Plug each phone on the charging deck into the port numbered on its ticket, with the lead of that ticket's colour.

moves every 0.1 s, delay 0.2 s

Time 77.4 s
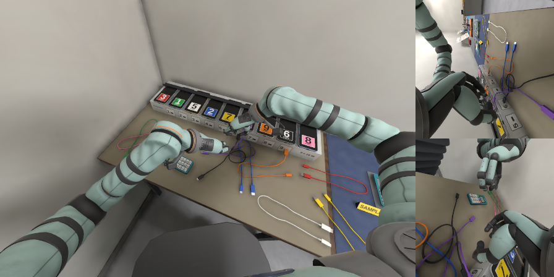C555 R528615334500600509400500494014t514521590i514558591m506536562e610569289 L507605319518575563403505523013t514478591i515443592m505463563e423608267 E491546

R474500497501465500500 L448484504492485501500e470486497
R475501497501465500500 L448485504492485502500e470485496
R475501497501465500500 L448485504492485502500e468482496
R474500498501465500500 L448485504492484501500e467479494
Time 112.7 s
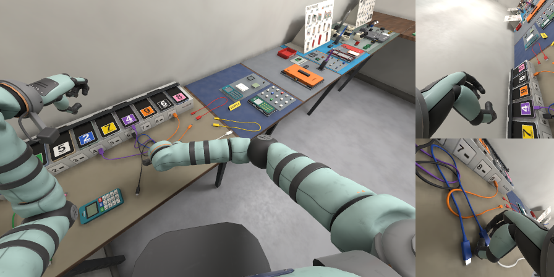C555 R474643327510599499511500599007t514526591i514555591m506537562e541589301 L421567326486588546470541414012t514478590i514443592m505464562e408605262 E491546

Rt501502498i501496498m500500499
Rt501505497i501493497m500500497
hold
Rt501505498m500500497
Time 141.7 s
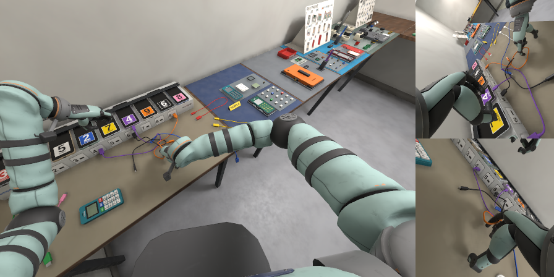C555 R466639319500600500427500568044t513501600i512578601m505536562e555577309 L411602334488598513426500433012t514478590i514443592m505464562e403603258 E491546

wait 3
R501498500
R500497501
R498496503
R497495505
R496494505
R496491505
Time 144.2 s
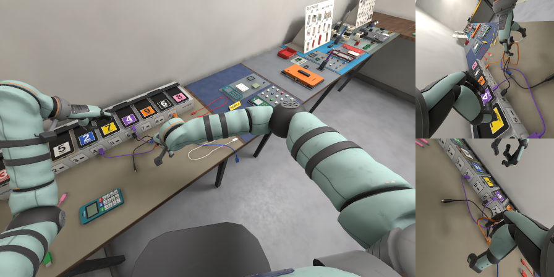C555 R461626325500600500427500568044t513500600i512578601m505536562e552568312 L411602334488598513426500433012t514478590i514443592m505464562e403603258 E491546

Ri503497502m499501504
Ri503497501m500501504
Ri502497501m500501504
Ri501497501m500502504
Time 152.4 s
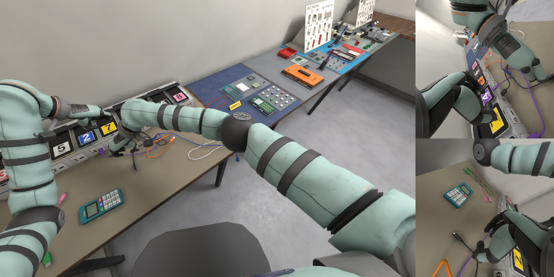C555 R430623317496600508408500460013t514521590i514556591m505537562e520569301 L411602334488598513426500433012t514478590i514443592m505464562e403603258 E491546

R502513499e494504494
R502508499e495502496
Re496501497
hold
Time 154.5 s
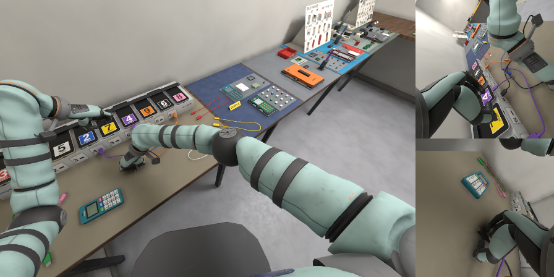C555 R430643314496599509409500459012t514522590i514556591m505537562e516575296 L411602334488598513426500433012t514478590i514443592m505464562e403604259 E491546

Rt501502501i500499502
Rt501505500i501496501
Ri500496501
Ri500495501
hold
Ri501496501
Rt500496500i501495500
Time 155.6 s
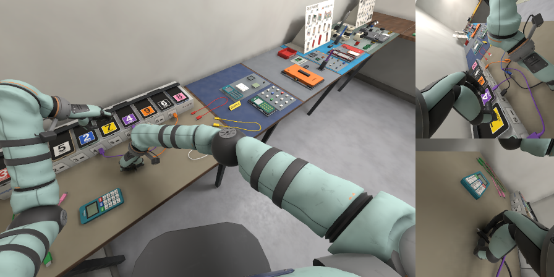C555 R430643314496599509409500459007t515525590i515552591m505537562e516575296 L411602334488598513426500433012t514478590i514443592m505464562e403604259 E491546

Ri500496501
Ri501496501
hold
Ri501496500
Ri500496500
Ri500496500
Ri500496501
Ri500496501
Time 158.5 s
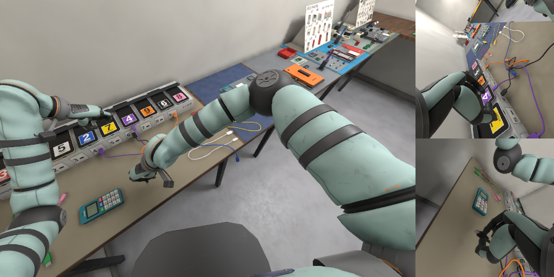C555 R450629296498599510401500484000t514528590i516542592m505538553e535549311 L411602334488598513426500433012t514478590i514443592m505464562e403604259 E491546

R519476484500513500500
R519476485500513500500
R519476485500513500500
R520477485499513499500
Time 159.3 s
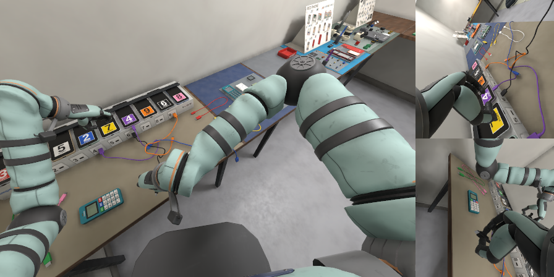C555 R467610283502599510402500522000t514528590i516542592m505538553e546543314 L411602334488598513426500433012t514478590i514443592m505464562e403604259 E491546

hold
R501499499500500499500
hold
hold
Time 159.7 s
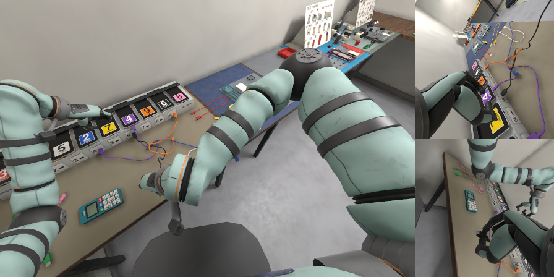C555 R469607281502599510404499528000t514528590i517542591m505538553e547540314 L411602334488598513426500433012t514478590i514443592m505464562e403604259 E491546

R501498499
hold
R499499498500498500500
R495500495500494500500
R489500492500488501500t503507498i501492494
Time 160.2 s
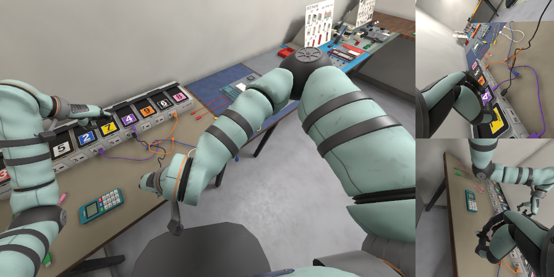C555 R469607281503599510404500528000t514528590i517542591m505538553e546540314 L411602334488598513426500433012t514478590i514443592m505464562e403604259 E491546

R482501488500482501500
R477502485500477500500
R476502484500475500500e481497495
R476502485500475501500e480495494
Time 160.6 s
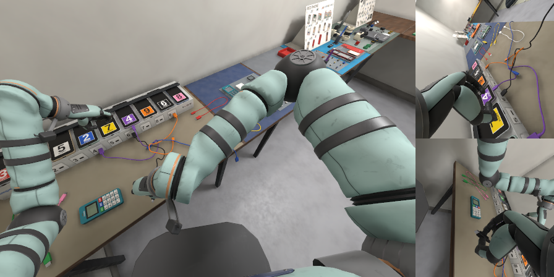C555 R464608278501599510401500510000t515528590i516542591m505538553e543541313 L411602334488598513426500433012t514478590i514443592m505464562e403604259 E491546

R476503485500475501500
R476503484500475500500
R476502485500475500500
R476502485500475501500e475501489
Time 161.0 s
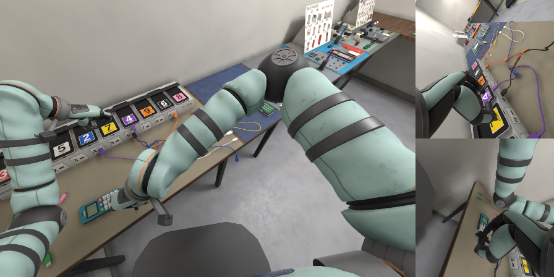C555 R453610271497599510404500473000t515528590i516542591m505538553e534539311 L411602334488598513426500433012t514478590i514443592m505464562e403604259 E491546

R476502485500476501500e478517491
R479502487500479501500e483526493
R486501490500484501500
R493500493500489501500
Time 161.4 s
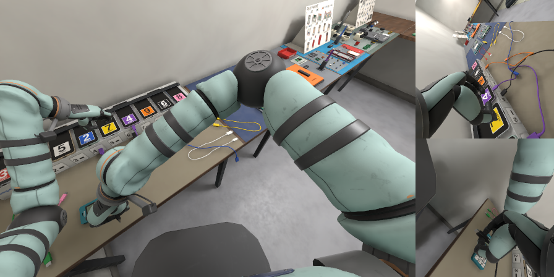C555 R441611265494599508420500440000t516528590i516542591m505538553e522539306 L411602334488598513426500433012t514478590i514443592m505464562e403604259 E491546

R498499496
hold
hold
hold
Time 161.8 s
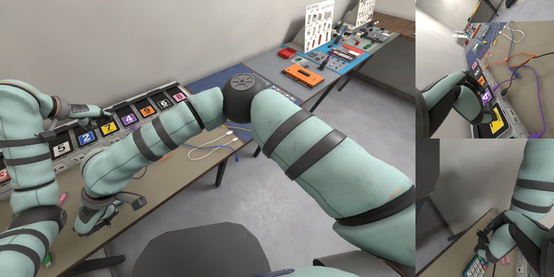C555 R437612262492599506432499427000t516528590i516542591m505538553e518546304 L411602334488598513426500433012t514478590i514443592m505464562e403604259 E491546

hold
R499498498
R496498496
R492497493
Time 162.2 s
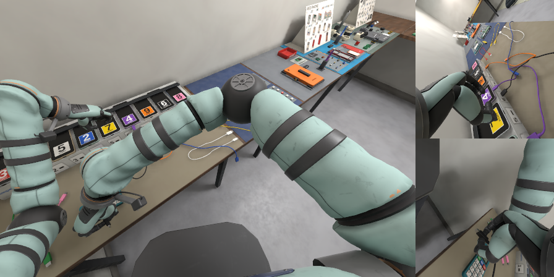C555 R437612262492599507432499427000t516527590i516542591m505538553e518546304 L411602334488598513426500433012t514478590i514443592m505464562e403604259 E491546

R489497490
R488497488
R492497491
hold
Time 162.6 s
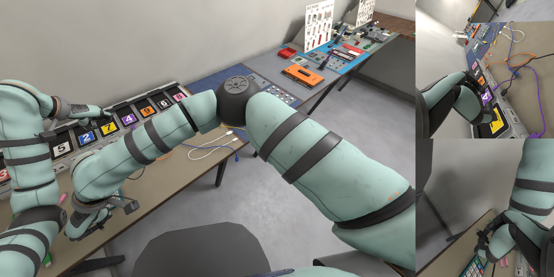C555 R433611260492599507432499427000t516527590i516542591m505538553e515547302 L411602334488598513426500433012t514478590i514443592m505464562e403604259 E491546

hold
hold
hold
hold
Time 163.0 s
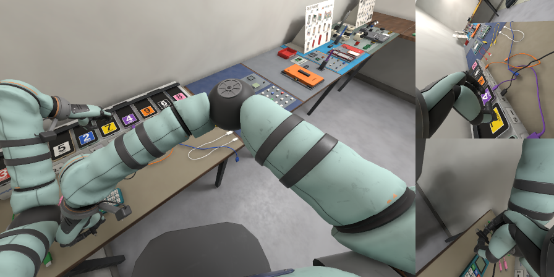C555 R431611258492599507432499427000t516527590i516542591m505538553e513547300 L411602334488598513426500433012t514478590i514443592m505464562e403604259 E491546

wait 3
Rt500508497
hold
R502500501500498500500
R504502506500492500500
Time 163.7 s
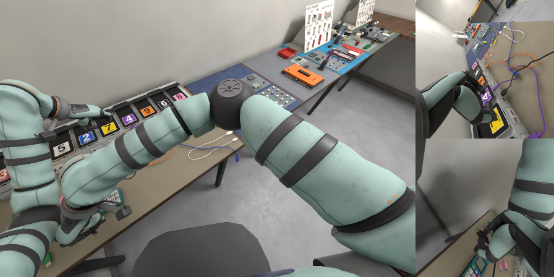C555 R431611258492599507432499427000t516527590i516542591m505538553e513547300 L411602334488598513426500433012t514478590i514443592m505464562e403604259 E491546

R506506513501485500500t500505498i501494496
R510512521501477500500t500503499i501496497e503523500
R512515526500470500500t500504499i501495497e501523497
R513515528500467500500t500505498i500494496e496524492
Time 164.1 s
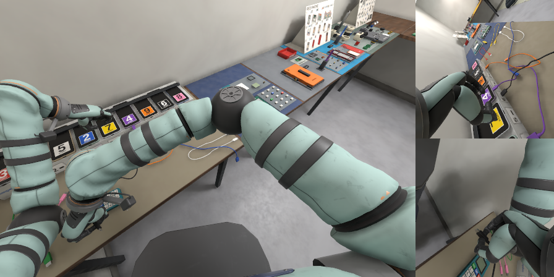C555 R432613261491599506441500419000t515527590i516542591m505538553e514552301 L411602334488598513426500433012t514478590i514443592m505464562e403604259 E491546

R513516529501467500500t501506498e491521488
R515516529501468500500t501507497i501493495e486515486
R518515527501469500500t501508497
R523513526501472500500i501492495
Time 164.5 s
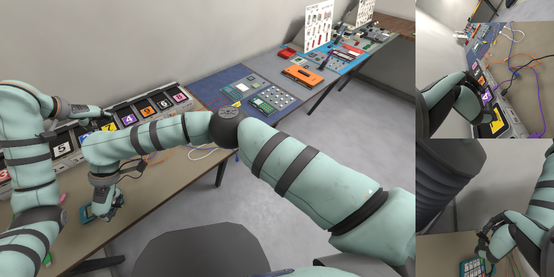C555 R437620273489599501484500401000t515527591i517542591m505538553e513562298 L411602334488598513426500433012t514478590i514443592m505464562e403604259 E491546

R528511525501475499500
R531510524502476499500
R532510524502476500500
R533510524501477500500
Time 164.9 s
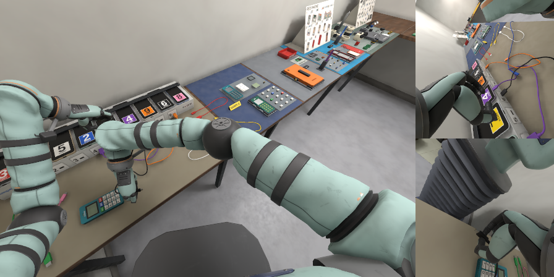C555 R446627285489599496527499404000t515527590i516542591m505538553e511566295 L411602334488598513426500433012t514478590i514443592m505464562e404604259 E491546

R532510524501478499500
R530510522502479499500
R526511518502482499500
R518512511501488499500
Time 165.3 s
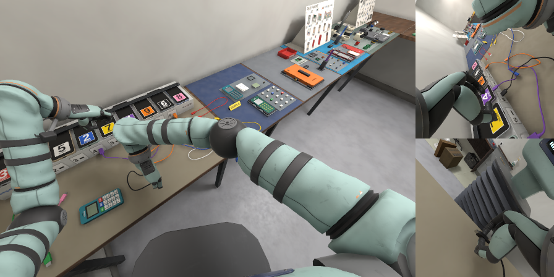C555 R460632295490599493558500419000t515527590i516542591m505538553e515569297 L411602334488598513426500433012t514478590i514443592m505464562e403604259 E491546

R510512506501494500500
R504513502
R501512500
R501509499
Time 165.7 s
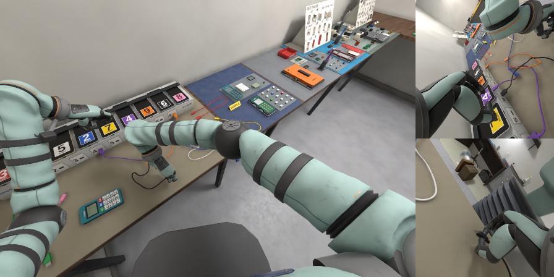C555 R468638301492599492573500431000t515527590i516542591m505538553e517572298 L411602334488598513426500433012t514478590i514443592m505464562e403604259 E491546

R501505499
R501501499
R501499498500500500500
hold
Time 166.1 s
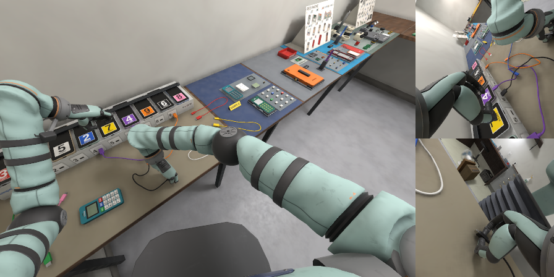C555 R468643301492599492573500431000t515527590i516542591m505538553e516575296 L411602334488598513426500433012t514478590i514443592m505464562e403604259 E491546

hold
Rt501505498i501495497
Rt500501500i500499500
R502498499t500499500i500501500
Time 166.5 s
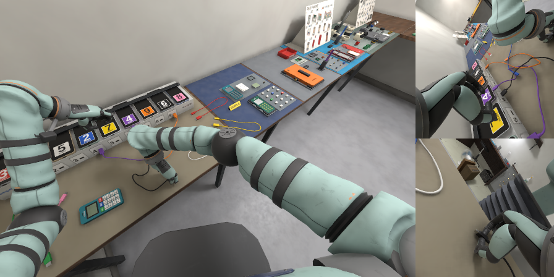C555 R468643301493599492573500431000t515527590i516542591m505538553e516575295 L411602334488598513426500433012t514478590i514443592m505464562e403604259 E491546

Rt500498500i499501500
Rt500498500i500502500
Rt500497500i499502500
Rt500493501i499511500m500499503
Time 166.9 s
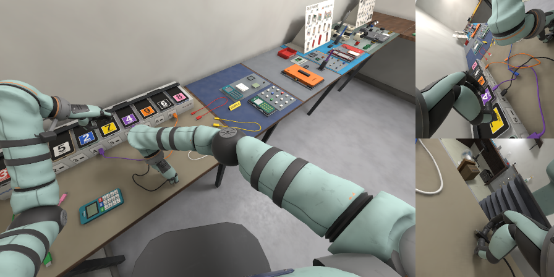C555 R468643301492599492573500431002t515526591i517543592m505538553e516575296 L411602334488598513426500433012t514478590i514443592m505464562e403604259 E491546

Rt499493500i498513499m500500505
Rt499497500i498511500m500500505
Rt500501499i499505500m500500505
Rt500503499m500499504
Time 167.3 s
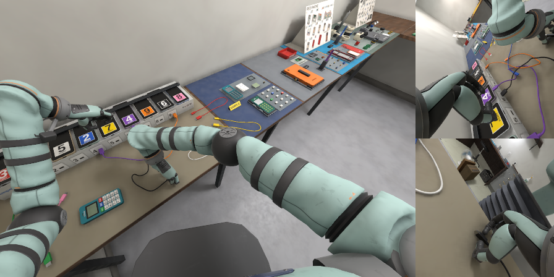C555 R468643301492599492573500431012t514520591i516552592m505537555e516575296 L411602334488598513426500433012t514478590i514443592m505464562e403604259 E491546

Rm500499504
hold
R501498499t500501500
R501497499
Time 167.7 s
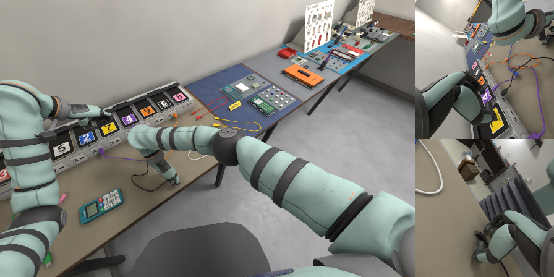C555 R468643301492599492573500431013t514521590i515557592m505536561e516575296 L411602334488598513426500433012t514478590i514443592m505464562e403604259 E491546

R501495499
R501491499
R499486498
R497483497
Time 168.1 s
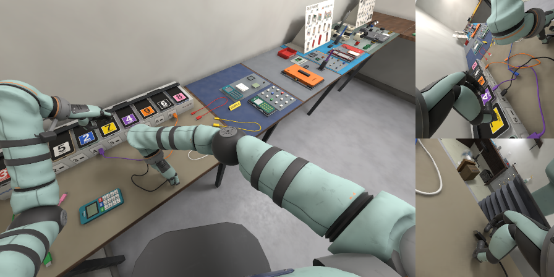C555 R468642301492599492573500432012t514522590i515557592m505536562e516574296 L411602334488598513426500433012t514478590i514443592m505464562e403604259 E491546

R495482496
R495484497
R496488497
R498492497
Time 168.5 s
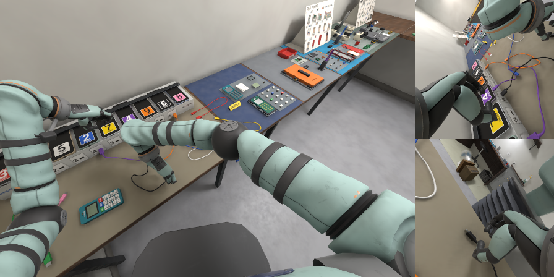C555 R465635300492599493573500431012t514522590i515557592m505536562e516571297 L411602334488598513426500433012t514478590i514443592m505464562e403604259 E491546

R500495498
hold
hold
R502497499
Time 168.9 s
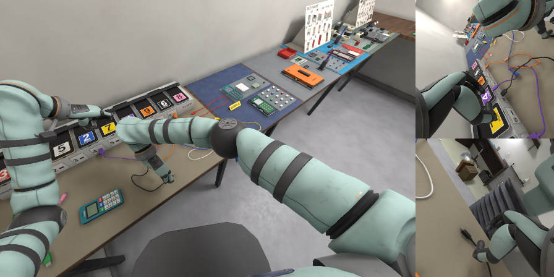C555 R464632300492599492573500431012t514522590i515557592m505536562e515569297 L411602334488598513426500433012t514478590i514443592m505464562e403604259 E491546

R502493499
R502486499
R502479498
R504472499500502500500
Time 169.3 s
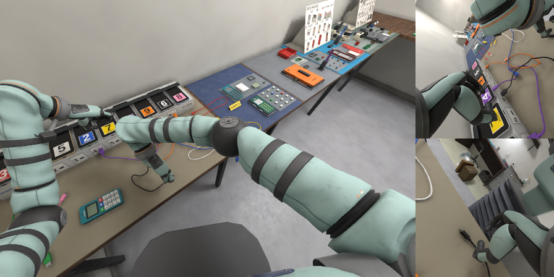C555 R464631300492599492573500431012t514522590i515557592m505536562e515568298 L411602334488598513426500433012t514478590i514443592m505464562e403604259 E491546

R507468502499505501500
R513469505497511503500
R520473508496518504500
R528481511495525506500e553496523
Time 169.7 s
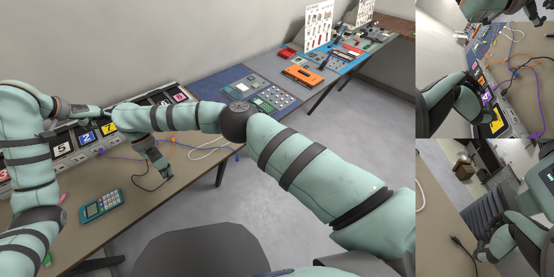C555 R466619300491599492569501427012t514522590i515557592m505536562e519561303 L411602334488598513426500433012t514478590i514443592m505464562e404604259 E491546

R534487513495530508500e566504520
R537490513495533509500e573511513
R537492513496534510500e576513504
R537492512497534510500
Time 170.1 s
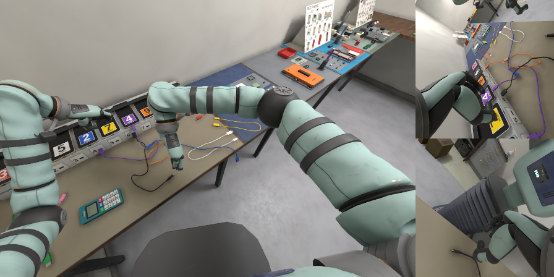C555 R478611305477597493535501406012t514522590i515557592m505536562e542559312 L411602334488598513426500433012t514478590i514443592m505464562e403604259 E491546

R537492512499534510500
R537492512501534510500
R536492512502533510500
R535492511503533510500
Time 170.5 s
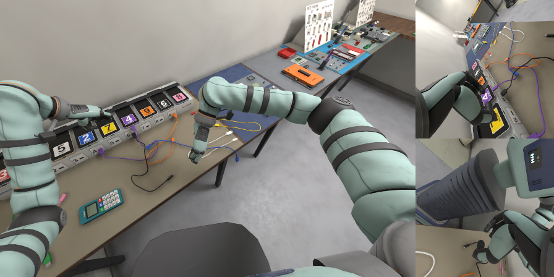C555 R493608311462592507483501401012t514522590i515557592m505536562e575564310 L411602334488598513426500433012t514478590i514443592m505464562e403604258 E491546

R534492511504533510500
R534492511506534509500
R534493511507534507500
R533492511508534506500
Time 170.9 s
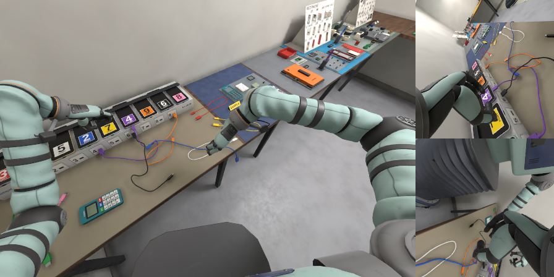C555 R508604317459585534437501422012t514522590i515557592m505536562e603566297 L411602334488598513426500433012t514478590i514443592m505464562e403604259 E491546

R531492511508533506500
R527492510508529504500
R523493509508524503500
R516494507506518502500
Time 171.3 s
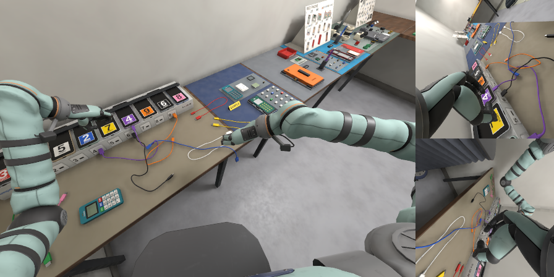C555 R523601323476576560407500463012t514522590i515557592m505536562e620559281 L411602334488598513426500433012t514478590i514443592m505464562e403604259 E491546

R511496504504512501500
R505498502502506500500
R501499500501502500500
R500498499
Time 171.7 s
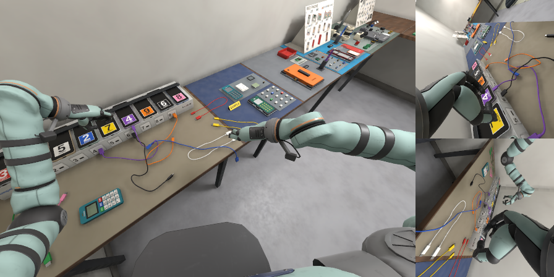C555 R530600326490571570401500486012t514522590i515557592m505536562e624559274 L411602334488598513426500433012t514478590i514443592m505464562e403604259 E491546

hold
B500500501
B502497508
B505491520
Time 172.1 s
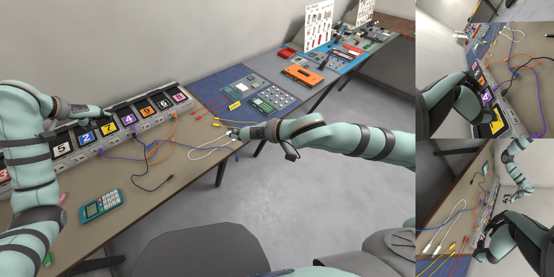C555 R530599326490571570401500487012t514522590i515557592m505536562e624560273 L411602334488598513426500433012t514478590i514443592m505464562e403604259 E491546

B509485535
B512479548
B515475558
B517472566
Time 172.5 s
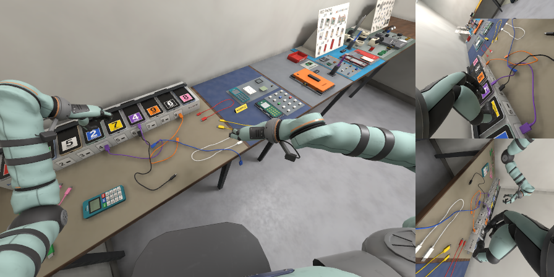C555 R530599327491571570401500486012t514522590i515557592m505536562e625560271 L411602334489598513426500433012t514478590i514443592m505464562e403604261 E491546

B519470571
B519470572
B518471569
B517473564
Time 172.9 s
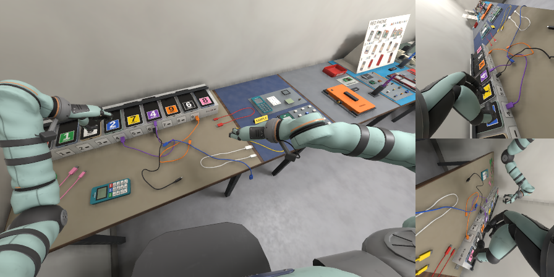C555 R530599327490571570401500487012t514522590i515557592m505536562e624560269 L411602334488598513426500433012t514478590i514443592m505464562e402604261 E491546

B515477555
B511482544
B508487531
B504493517
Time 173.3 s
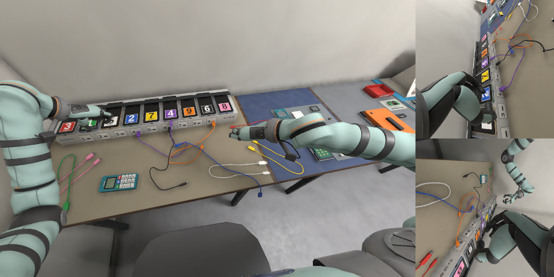C555 R530600326490571570401500486012t514522590i515557592m505536562e624560270 L411602334488598513426500433012t514478590i514443592m505464562e402604259 E491546

hold
hold
hold
hold
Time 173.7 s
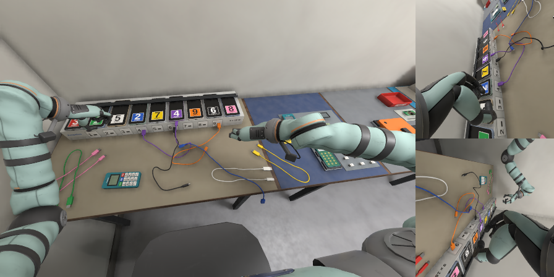C555 R530599326490571570401500486012t514522590i515557592m505536562e624560273 L411602333488598513426500433012t514478590i514443592m505464562e402604258 E491546

hold
hold
hold
hold
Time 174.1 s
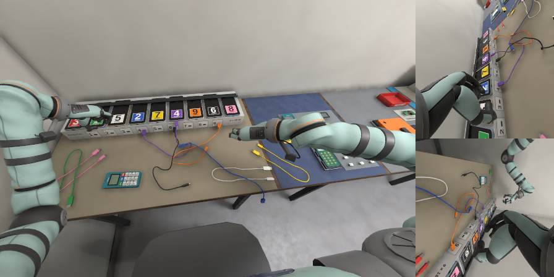C555 R530600326490571570401500486012t514522590i515557592m505536562e624560273 L411602334488598513426500433012t514478590i514443592m505464562e403604259 E491546

L507499499500496500500
L515499500500491500500
L527499502499485499500
L538500503499479499500e524511505
L548500503500473499500e534513508
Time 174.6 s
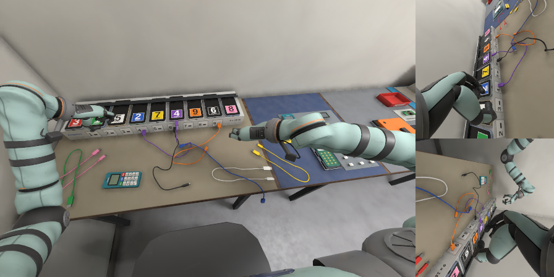C555 R530599326490571570401500486012t514522590i515557592m505536562e624560273 L414602334487598512430500428012t514478590i514443592m505464562e404605259 E491546

L555500503500468499500e540511510
L557500503500467498500
L557500503500467498500e538500516
L557500504500467498500e529492520
